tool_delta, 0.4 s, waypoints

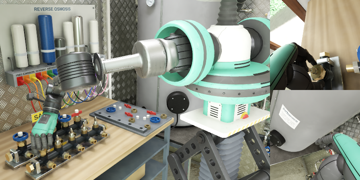R 449 111 1272, 0 100 -1, -13 1 99, 96, tips 15 -12 123, 21 106 124, 4 106 125, -13 107 122, -28 104 102. L -334 509 803, 0 100 0, 22 0 97, 21, tips 15 -22 124, 15 -73 125, 7 -43 74, -10 -40 66, -21 -39 60. Base. Camera 597, 0 32 95, 100 -1 0

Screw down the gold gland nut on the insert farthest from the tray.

R500500500500501499500 L500500502501500500492t500495500i500506500m499500500r500500500l500500500 B500499500
